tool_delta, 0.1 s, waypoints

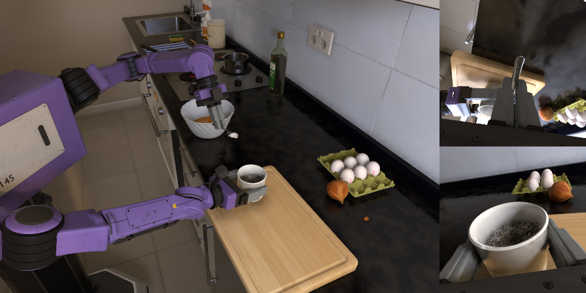R 81 597 646, 82 17 55, 56 0 -83, 81. L -11 518 831, 26 89 -38, 83 0 55, 7. Camera 671, -1 59 81, 100 2 0

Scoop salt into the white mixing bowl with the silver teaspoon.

R500500499500500500491 L565514471501500502497
